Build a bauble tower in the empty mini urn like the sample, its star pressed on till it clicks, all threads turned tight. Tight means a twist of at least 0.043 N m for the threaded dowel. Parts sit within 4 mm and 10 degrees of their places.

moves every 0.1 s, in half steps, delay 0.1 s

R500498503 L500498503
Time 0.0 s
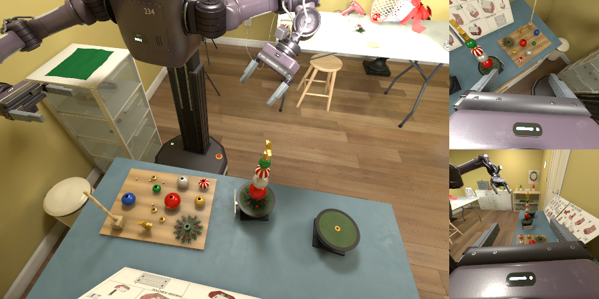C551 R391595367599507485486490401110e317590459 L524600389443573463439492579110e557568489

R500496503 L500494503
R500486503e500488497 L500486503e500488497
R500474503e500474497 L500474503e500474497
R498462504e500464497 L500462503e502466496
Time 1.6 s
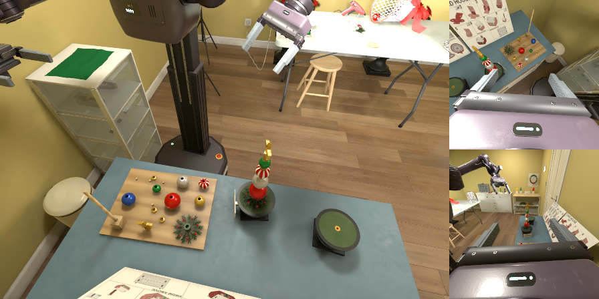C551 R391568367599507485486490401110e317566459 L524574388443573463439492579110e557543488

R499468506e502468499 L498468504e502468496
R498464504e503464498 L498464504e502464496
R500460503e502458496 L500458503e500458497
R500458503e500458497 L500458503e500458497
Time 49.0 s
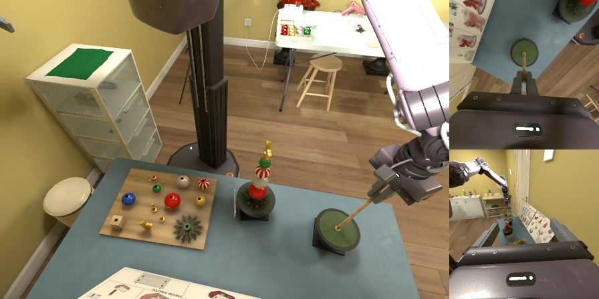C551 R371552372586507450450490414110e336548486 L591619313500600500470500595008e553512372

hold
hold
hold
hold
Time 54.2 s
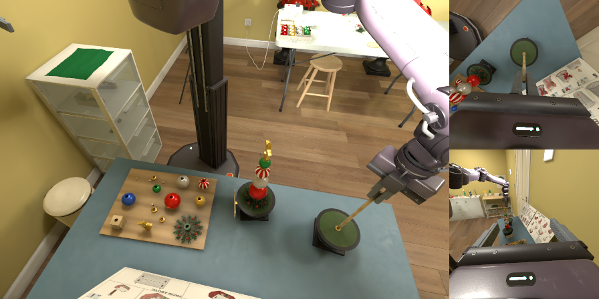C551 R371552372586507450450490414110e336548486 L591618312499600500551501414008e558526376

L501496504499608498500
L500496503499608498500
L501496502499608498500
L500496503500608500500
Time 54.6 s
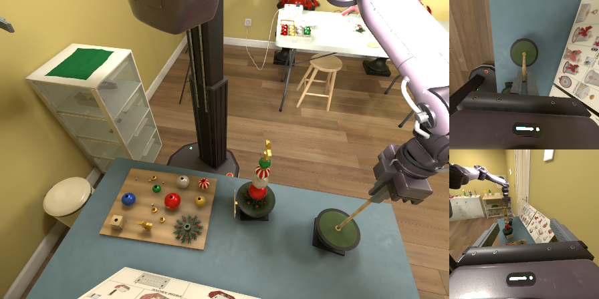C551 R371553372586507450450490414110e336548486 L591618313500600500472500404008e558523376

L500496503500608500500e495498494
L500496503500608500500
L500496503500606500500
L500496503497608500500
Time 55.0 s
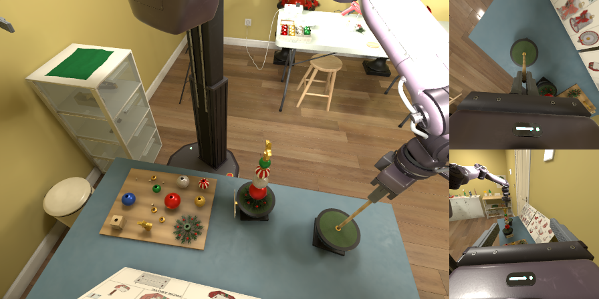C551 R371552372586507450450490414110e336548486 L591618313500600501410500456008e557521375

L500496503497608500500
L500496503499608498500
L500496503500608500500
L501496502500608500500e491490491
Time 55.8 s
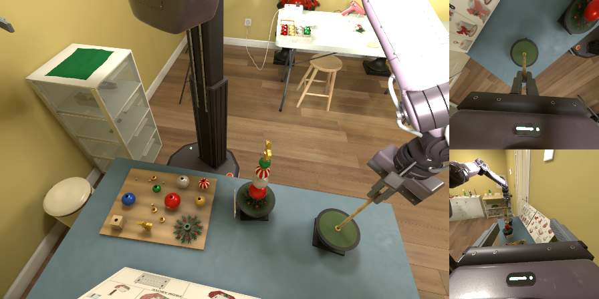C551 R371552372586507450450490414110e336548486 L591619313500600500460500592008e554513373

L500496503500502500500
hold
L500496503
L500496503497500500510
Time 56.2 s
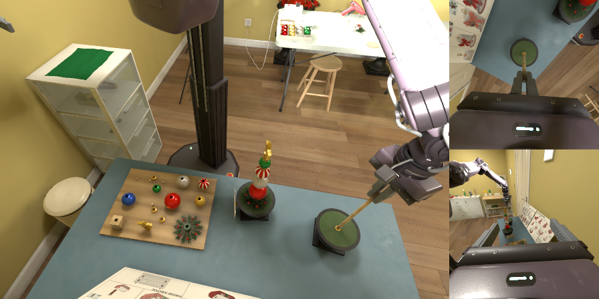C551 R371552372586507450450490414110e336548486 L591619313500600501469499595008e553512372

hold
L500496503500500500500
L500496503
L498500504500492500500
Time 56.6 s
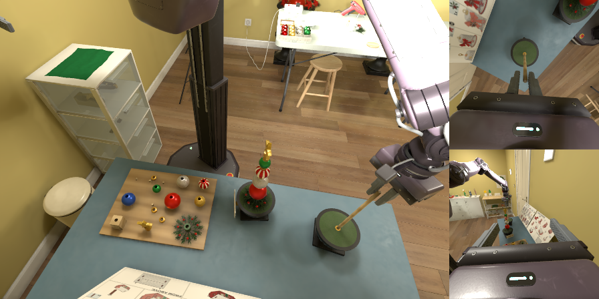C551 R371552373586507450450490414110e336548486 L591618312500600500469500595018e553512372

L501498504500454500500
L501498504500414500500
L501498504500396500500
L499498506500394500500
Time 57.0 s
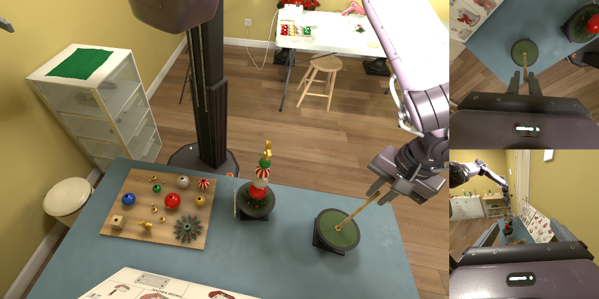C551 R371552372586507450450490414110e336548486 L591618312500600500431500573018e554514373

L499498506500392500500e510524507
L498498504500392500500
L498498504500392500500
L499498506500392500500
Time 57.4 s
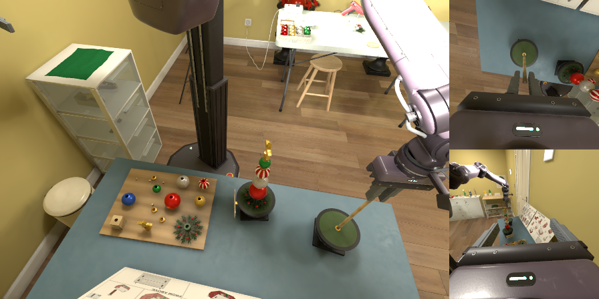C551 R371552372586507450450490414110e336548486 L591618312500600500400500499018e556518374

L500498503500392500500
L500498503500394500500
L501498504500394500500
L501498504500392500500
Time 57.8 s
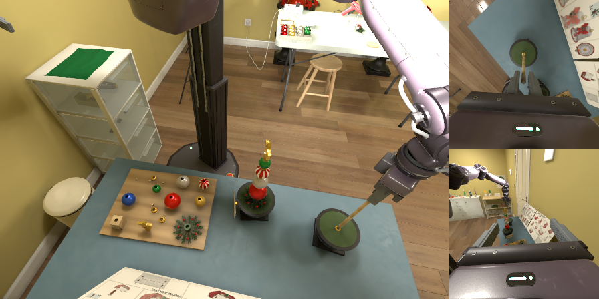C551 R371552372586507450450490414110e336548486 L591618312500600500432500426018e557521375

L498498504500392500500
L498498504500392500500
L500498503500394500500
L498498504501394502500
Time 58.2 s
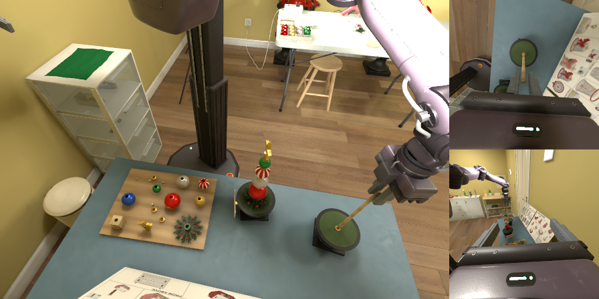C551 R371552372586507450450490414110e336548486 L591618312500600500508500400018e558523376

L499498506501392502500
L500498503500392500500
L501498504500392500500
L499498506500392500500e499518498
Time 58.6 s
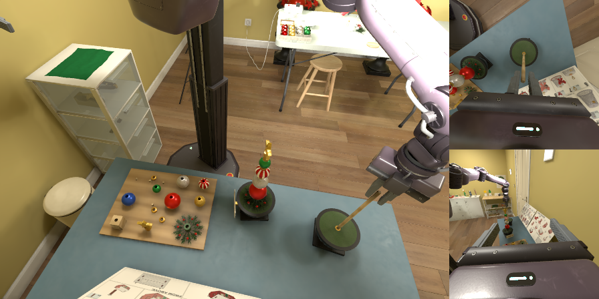C551 R371552372586507450450490414110e336548486 L591618312500600500578500438018e558525376

L500498503500392500500
L498498501500392500500
L501498504500392500500
L498498504500400500500
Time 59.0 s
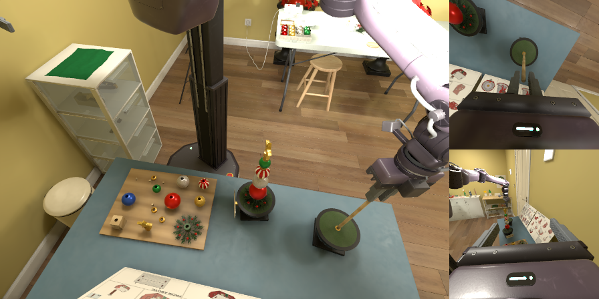C551 R371552372586507450450490414110e336548486 L591618312500600500599500515018e558528376

L498498504501438502500
hold
L500498503500498500500
L498496504500500500489
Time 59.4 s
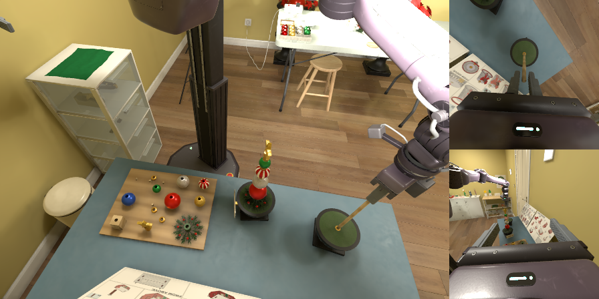C551 R371552372586507450450490414110e336548486 L591618312500600500586500551018e558529376

hold
L501498504
hold
hold
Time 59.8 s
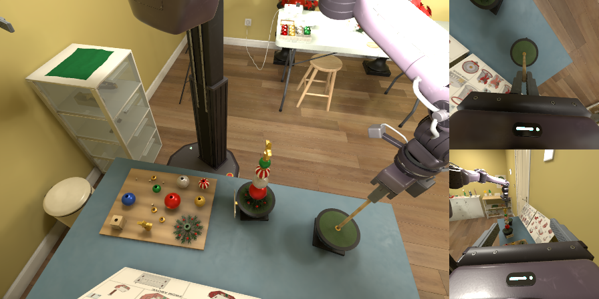C551 R371552372586507450450490414110e336548486 L591618313500600500586500551008e558529376

hold
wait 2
L500498503497546500500
L500498503497592500500
L500498503500606500500
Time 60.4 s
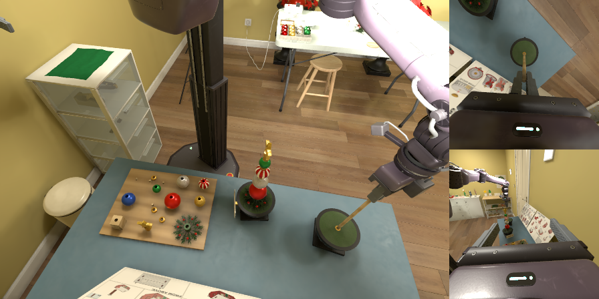C551 R371552372586507450450490414110e336548486 L591618313500600500596500529008e558528376

L501498504500608500500
L501498504500608500500
L501498504499608498500e499500498
L501498504499608498500
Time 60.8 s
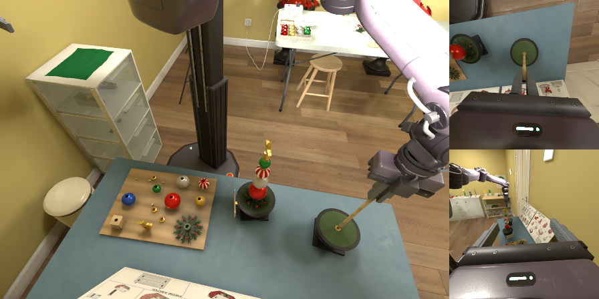C551 R371552372586507450450490414110e336548486 L591618312500600501587500450008e558526375

L502498503500608500500
L502498503500608500500
L501498504500608500500
L500498503499608498500
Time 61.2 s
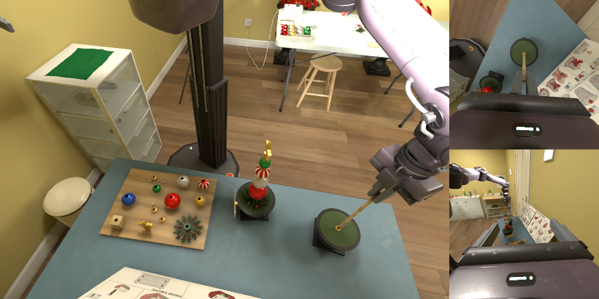C551 R371553372586507450450490414110e336548486 L591618313500600501522501402008e558525375

L500498503497606500500
L501498502498608501500
L501498502500608500500
L500498503499608498500e498498497
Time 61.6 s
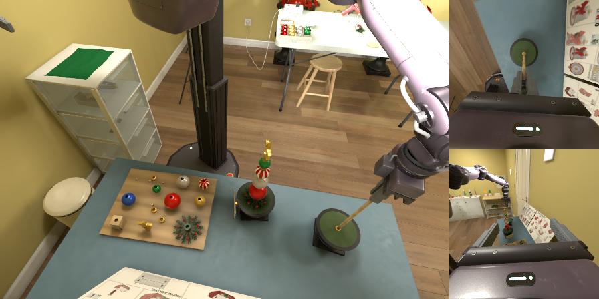C551 R371552373586507450450490414110e336548486 L591618313500600500444500417008e557522375

L500498503499608498500
L500498500500608500500
L501498502500608500500
L498498501498608501500
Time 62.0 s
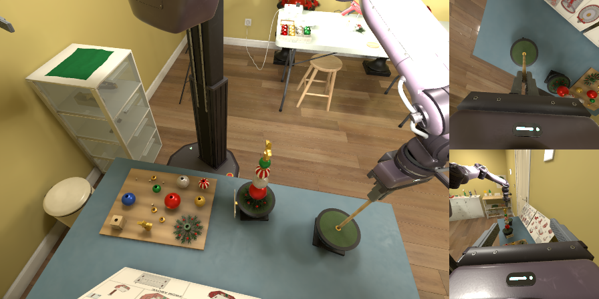C551 R371552373586507450450490414110e336548486 L591618313500600501401500485008e557521375

L498498501498608501500
L500498503497608500500
L500498503497608500500
L500498503500608500500
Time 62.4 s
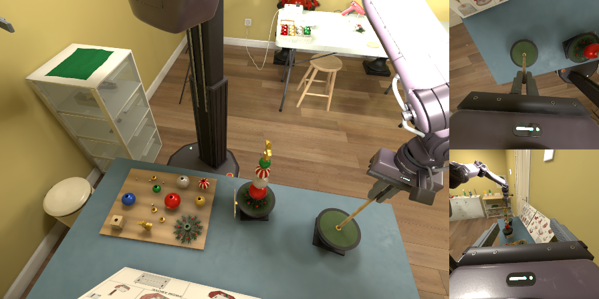C551 R371552372586507450450490414110e336548486 L591618313500600500422500562008e556516374

L501498504500598500500
L501498502500562500500
hold
L501498502
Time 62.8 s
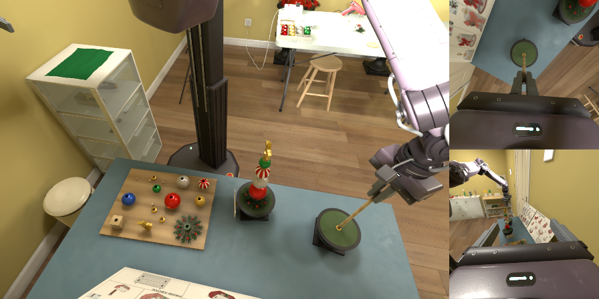C551 R371552373586507450450490414110e336548486 L591618313500600501469499595008e553513372

hold
L500498503499498498520
hold
L502498503
hold
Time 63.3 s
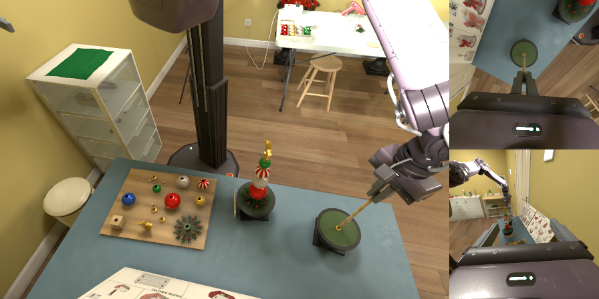C551 R371552373586507450450490414110e336548486 L591618313500600500469500595008e553512372

hold
hold
L499496506
L499480506
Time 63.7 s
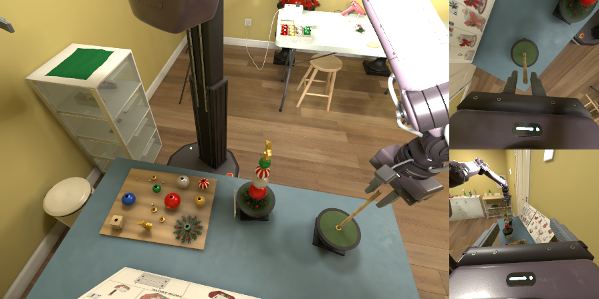C551 R371552372586507450450490414110e336548486 L591618312500600500469500595028e553513373

L498462504
L494448502498500501500
L484444502
L460460499497496502500
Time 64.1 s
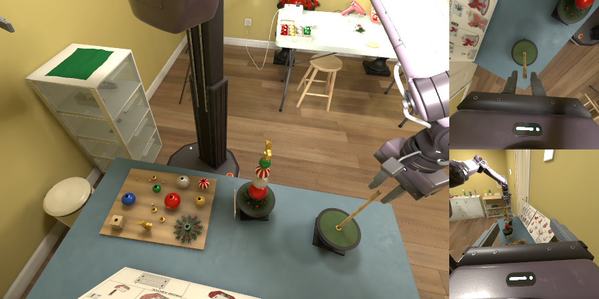C551 R371552372586507450450490414110e336548486 L591611312500600500469500595028e553508374

L436482497498494504500
L413496492496492505500
L397504491495490506500e509498519
L391506490493490507500e510504517
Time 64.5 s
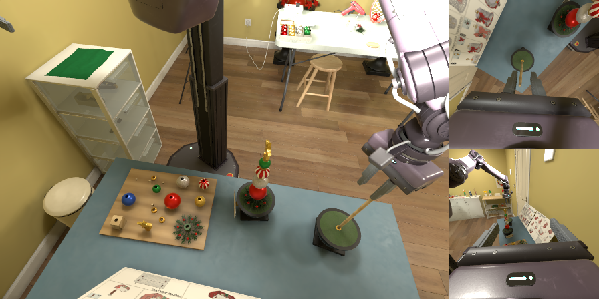C551 R371552373586507450450490414110e336548486 L578606311498600498465501594028e553502378

L391504490493490507500e509506509
L391504490493490507500e508510504
L391508493493490507500
L390512495493488507500
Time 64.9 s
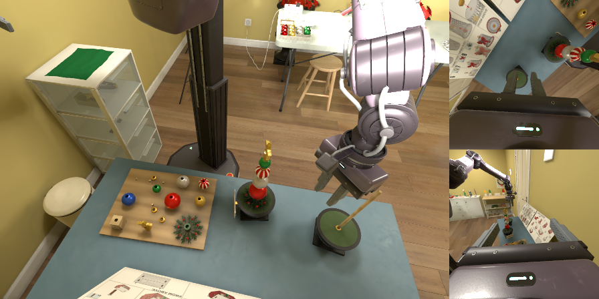C551 R371552372586507450450490414110e336548486 L553608308493599492458504590028e555503381

L392512497491486509507
L392518501488484511500
L393522506488482514500
L394526510488480514500
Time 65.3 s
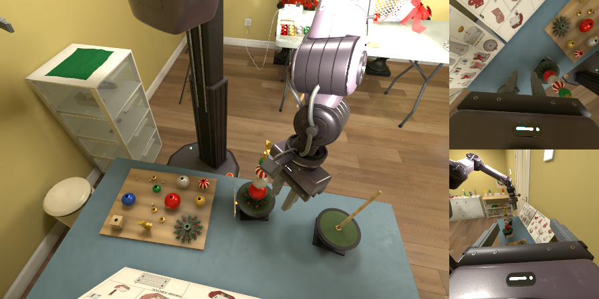C551 R371553372586507450450490414110e336548486 L529612306488598484448507585028e557506381

L397532515486478515500
L401540517485476516500
L405546519485474516500
L412554519483474517500
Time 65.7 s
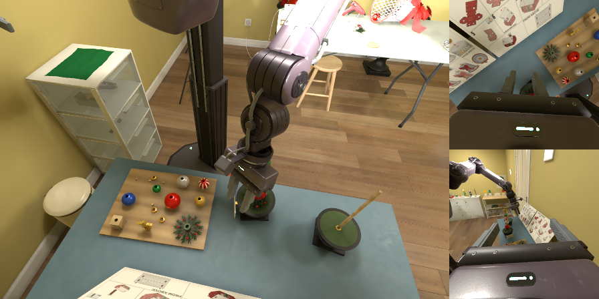C551 R371552373586507450450490414110e336548486 L507619309481594472433509574035e557512379

L421562520483476517500
L429572522483476515500
L438582520485478513500
L450588519485480513500
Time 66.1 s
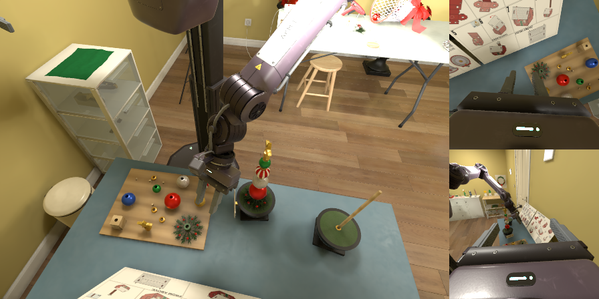C551 R371552372586507450450490414110e336548486 L488633312477587456419508559035e555522372

L459592518487480512500
L463596517487480512500
L467596516487482512500
L472588516488484511500
